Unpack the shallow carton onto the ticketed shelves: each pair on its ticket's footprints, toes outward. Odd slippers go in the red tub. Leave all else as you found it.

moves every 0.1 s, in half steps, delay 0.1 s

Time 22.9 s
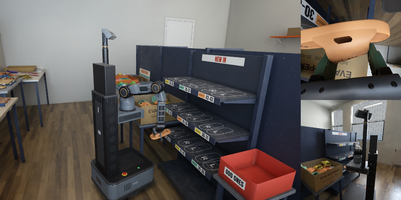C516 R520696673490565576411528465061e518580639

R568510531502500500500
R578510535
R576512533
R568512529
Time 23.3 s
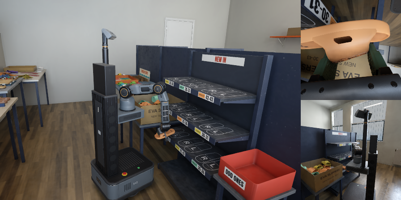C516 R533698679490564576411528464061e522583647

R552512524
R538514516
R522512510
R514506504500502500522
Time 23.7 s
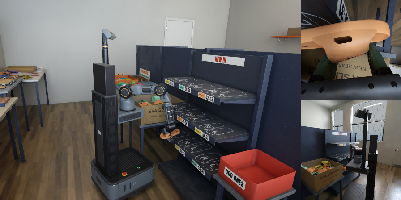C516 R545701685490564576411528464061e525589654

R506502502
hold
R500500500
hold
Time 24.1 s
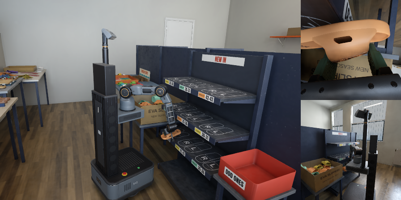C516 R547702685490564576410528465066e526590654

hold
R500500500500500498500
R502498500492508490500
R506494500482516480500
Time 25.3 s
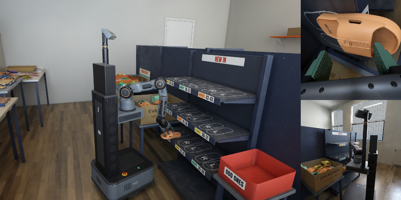C516 R548698686544576547422559478083e524575663

R500494504486516450500
R504496504492512458500
R526498512496508476500
R548500522
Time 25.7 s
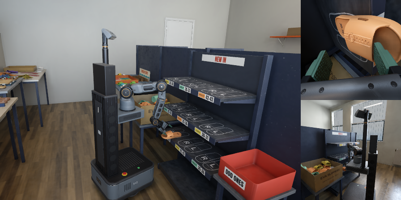C516 R548696687573560533444580478083e527584669

R558498525500500498500
R556498523
R556498523
R556498523
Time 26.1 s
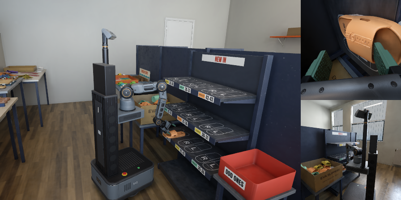C516 R559696692576557531447582478083e528584676

R548498520
R536498514
R518500508
hold
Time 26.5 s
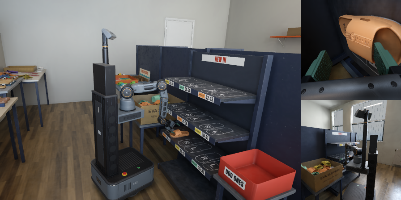C516 R569696696576557531447582478083e527583680

R500500500
hold
R496498498
R476494490
R452488478
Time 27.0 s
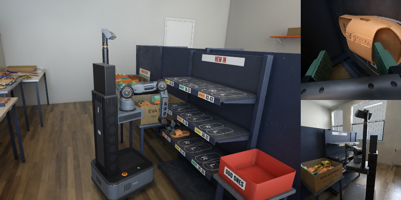C516 R570696696576557531447582478083e527583680

R430482467500504502500
R418478457496510508500
R411474445492524518500
R413470437488542528509
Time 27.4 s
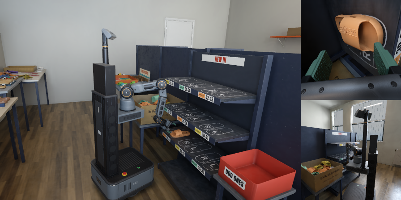C516 R556693689575560528444580479083e526579675

R423468439488558534500
R436466449492568532500
R450460462498574522500
R464452472504578508500
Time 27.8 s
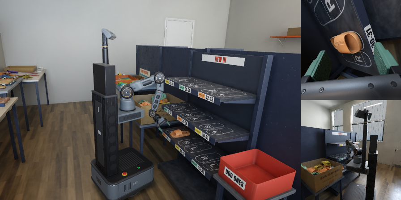C516 R539686677565576496424565500089e521564679

R482444476508580488500
R498434476510576470500
R514426474508570454500
R520420470503562442500
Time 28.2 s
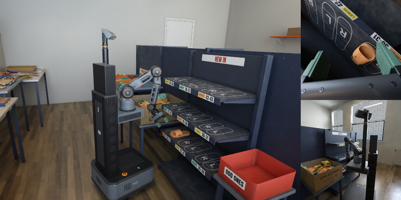C516 R535673671558573465441568544092e512553690

R520412468499554434500
R514406466497550430500
R506400470495546428500
R498396474491540428500
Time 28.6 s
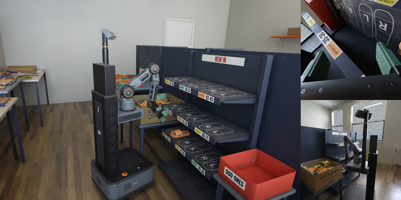C516 R538655663566544439499582558092e508548695

R486392482489536428500
R474392490487536426500
R464394506483536428500
R458402524481540436500
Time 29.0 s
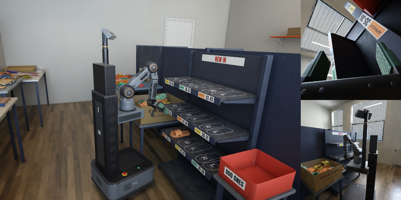C516 R535632659559505419555570545092e503545698

R457430554492548458500
R461466582506552482500
R475502606524546504500
R489524618538536520500
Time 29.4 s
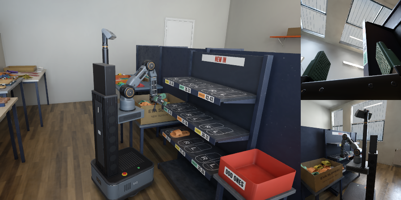C516 R526617670527485405585550516092e496542706

R503530626546520524500
R515526630548508520500
R525514632548498512500
R531502634546494506500
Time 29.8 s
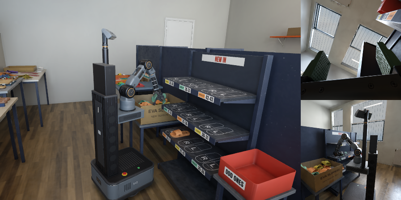C516 R526622696510517402580557518092e489542713

R535488634544490498500
R537480632542490490500
R535474630544492484500
R531472632546494480500
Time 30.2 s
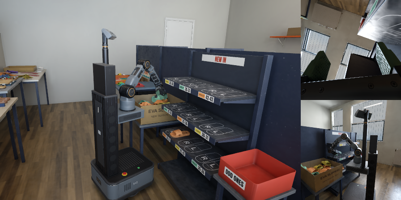C516 R533621723515547413579547539092e485542717

R527474632550500474500
R523478632552506472500
R519488630556512469500
R517506628560518469500
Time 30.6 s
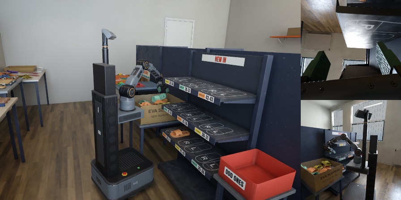C516 R538615751526571434585516550092e482543721

R517540616558522471500
R517572598552522478500
R513598566538516486500
R510606536524510492500
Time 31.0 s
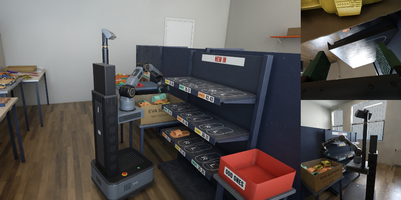C516 R542623775533586461592481535092e483550728

R512592510514504496500
R514568496
R510536494
hold
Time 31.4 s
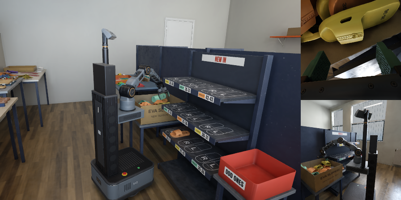C516 R544642778535588469592474528092e487557732

hold
hold
R506516494500500502500
R512532486500498504500
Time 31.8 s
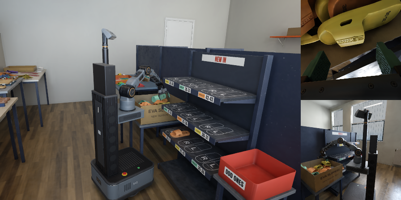C516 R544644778535588469592473528092e487558732

R514538484500498506500
R512536486
R512532488498500502500
R510528490
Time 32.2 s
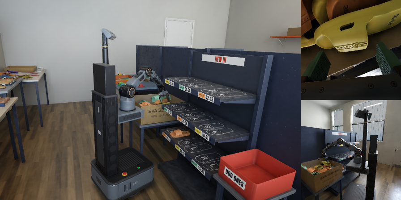C516 R547651775532589469593476529092e490561732

R508524492
R508518494
R506512496
hold
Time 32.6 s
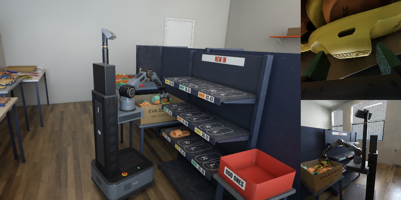C516 R549656773532589468593477529092e492564732

hold
R500498500502500500460
R500500500502500500460
R500500500500500500460
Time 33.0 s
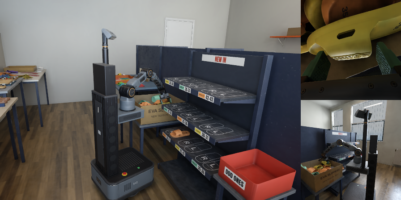C516 R549657773532589469593477529092e492564732

hold
R500500500500500500460
R500498500500500500460
R500500500500500500460
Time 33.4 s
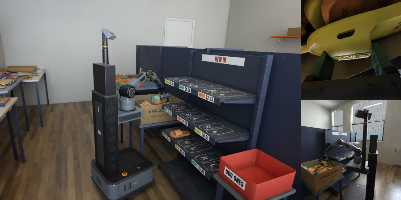C516 R549657773532590469593477529071e492564732

R500500500500500500490
R500496500500500500490
R498476500500500500490
R496454502
R494438504
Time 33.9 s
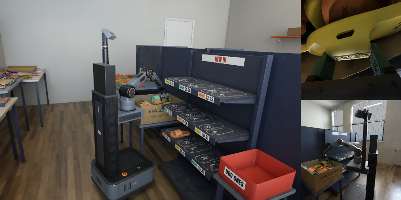C516 R549655773532590469593477529069e492563732

R496434504
R498456504
hold
R500500500
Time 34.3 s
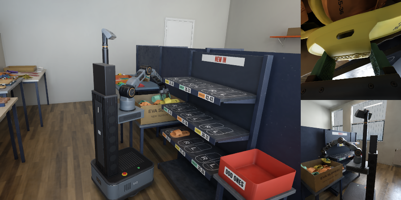C516 R548643774532590469593477529069e489557729

hold
R500494500
R498472502
R496444504500500498500
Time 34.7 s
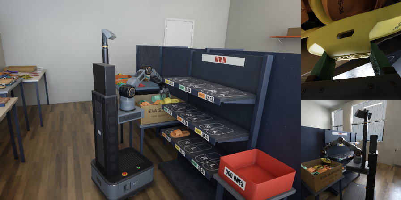C516 R548643774532590469593477529069e489557729

R494418504500498496500
R494402504498496494500
R496384502498494490500
R496372498498494486500
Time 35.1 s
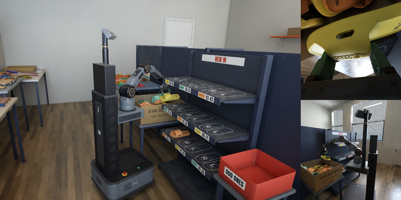C516 R547627775535589469592475531069e485550726

R494366492498496484500
R494366488498496486500
R494366482498498488500
R494368474498500490500
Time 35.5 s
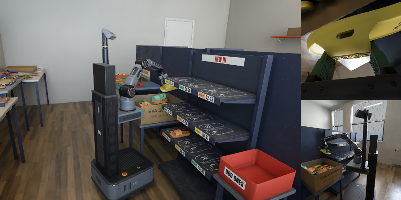C516 R546598774545584470587466535069e479540719

R498372466498500494500
R502376456496502496500
R507380444496500498500
R509386434494498502500
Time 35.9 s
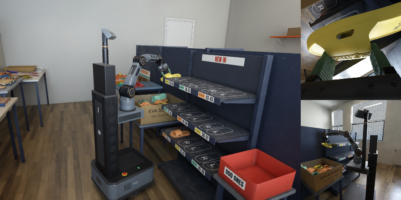C516 R546570767549581469586462536069e475533712

R517400418490500504500
R527416404488500504500
R535434390484500506500
R537450384482502506500
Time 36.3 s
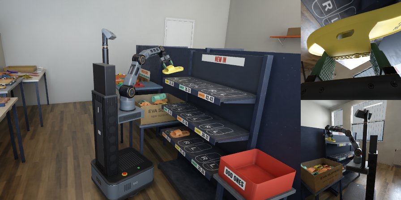C516 R549549750547581464586467539069e474529704

R537472388480504506500
R535490400482504508500
R531514434488502506500
R524530472492500502500
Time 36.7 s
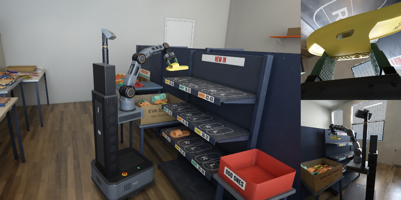C516 R557541726542578453588477541069e475527696

R512524494496500500500
R504510500
hold
hold
